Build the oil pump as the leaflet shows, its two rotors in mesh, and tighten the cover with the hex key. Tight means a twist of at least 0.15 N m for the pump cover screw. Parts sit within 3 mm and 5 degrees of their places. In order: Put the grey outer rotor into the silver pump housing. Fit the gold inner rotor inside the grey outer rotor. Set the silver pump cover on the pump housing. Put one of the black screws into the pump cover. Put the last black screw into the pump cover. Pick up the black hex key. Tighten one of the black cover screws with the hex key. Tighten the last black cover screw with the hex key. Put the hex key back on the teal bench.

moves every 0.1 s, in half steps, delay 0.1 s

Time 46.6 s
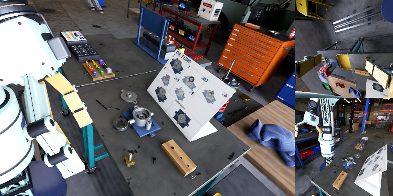C537 R479578311548583473483539591176e373417371

hold
B500503500
B500510500
B500520500
B500531500
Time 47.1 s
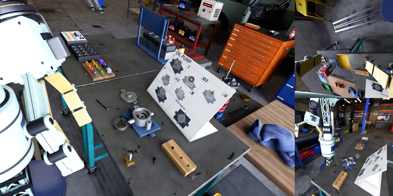C537 R477579314548584474483538591176e371417374

B500540500
B500548500
B500555500
B500560500
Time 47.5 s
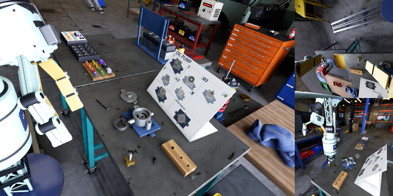C537 R466579330548584474483538591176e360417390

B500564500
B500566500
B500566500
B500564500
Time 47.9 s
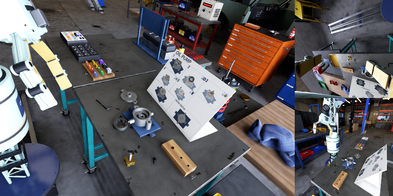C537 R450578352548583473483539591176e344417413

B500561500
B500557501
B501551501
B501544500
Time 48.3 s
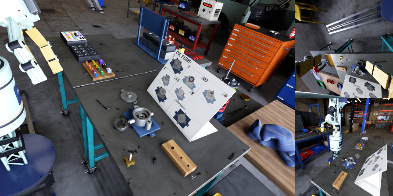C537 R436578373549583473483539590176e330417433

B500535500
B499525500
B500514500
hold
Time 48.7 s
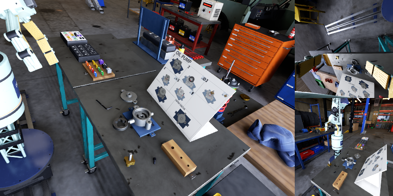C537 R429578382549583473483539590176e323417443

hold
hold
hold
hold
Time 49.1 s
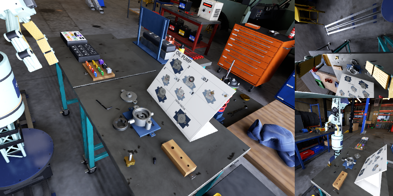C537 R430578382549583473483539591176e324417443

hold
hold
R508508502502498502497
R518522505506496504489
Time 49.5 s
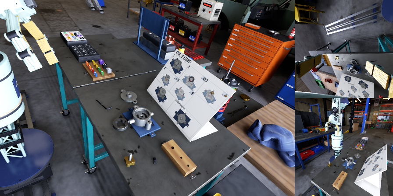C537 R430579382548584474482538591176e325417442

R536542508512494505500
R551558511518490505479
R565570515524488503500
R571574516526486501487
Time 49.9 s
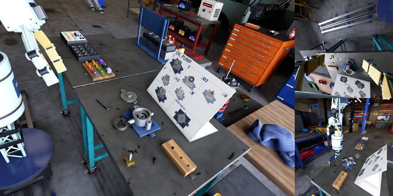C537 R440591385546588487475526593155e343420431

R573574516526486499500
R573576516526488497487
R573576516526488493500
R573576516523488489487
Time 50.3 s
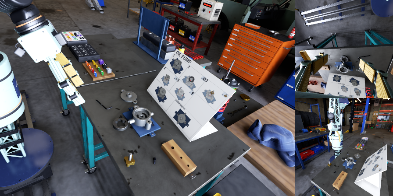C537 R455608388546588507467509594133e368430414

R573576514521490485500
R573578514519492483487
R573578514517494479500
R571576514513496479490
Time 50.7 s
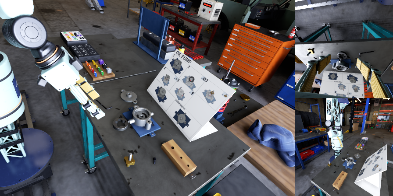C537 R471625392553582523461500592111e390446397

R567572515509496480500
R559564513507498482496
R540546508505498484500
R524526505
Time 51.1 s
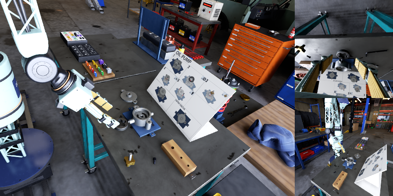C537 R483638394561574528459499591100e406461387

R512510501500500494500
hold
R500500500500502498500
hold
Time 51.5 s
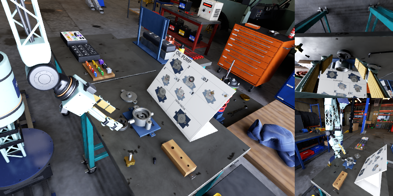C537 R484640395563572528459500591100e408464386

hold
R510506505
R520516509500498500500
R529524513
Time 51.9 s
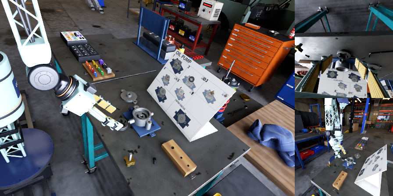C537 R486641396563572529459500591100e410465387

R529524511500498500500
R523520511
R516516507
R508506504
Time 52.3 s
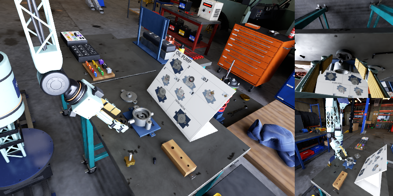C537 R491646398562573529458500591100e415469387

hold
hold
hold
R500502498500500500460
R500500498500500500460
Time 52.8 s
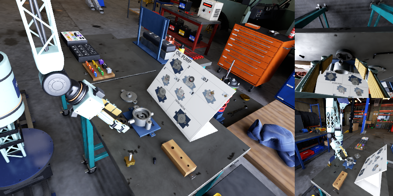C537 R492646398562572529458500591100e416470387

R500500500500500500460
R500500502500500500460
R500500500500500500460
R500500500500500500460
